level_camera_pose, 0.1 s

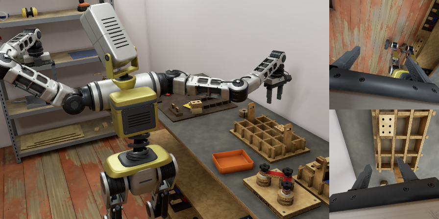R 498 665 1554, 0 100 1, -82 1 -57, 63. L -597 492 1512, 0 100 0, 92 0 40, 110. Base. Camera 1713, -2 41 91, 100 6 0
R624666639500600501418501443063 L351623628500600500592500540110 B500500500

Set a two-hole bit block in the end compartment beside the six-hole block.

R620666652500600501427500431063
